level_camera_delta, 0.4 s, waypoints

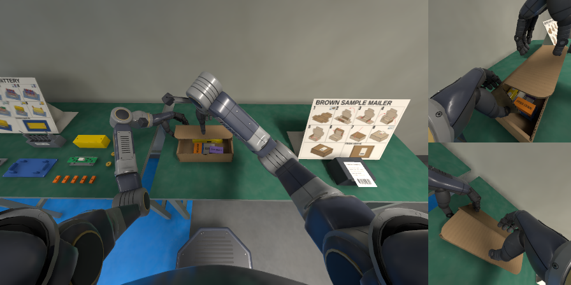R -40 412 404, 0 100 -6, -1 6 100, 61, tips 15 9 125, 21 84 126, 4 84 125, -12 85 122, -28 87 109. L -153 493 450, 55 83 -6, -53 29 -80, 60, tips 15 -10 125, 21 -85 125, 4 -84 125, -12 -85 122, -27 -87 110. Base. Head 0 53. Camera 645, 0 80 60, 100 0 0

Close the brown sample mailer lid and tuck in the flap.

R499532497524501499499t500500500i500500500m500500500r500500500l500500500 L501500500500500500491t501493499i500503500m500502500r500505500l500506500 B500500500 E499500
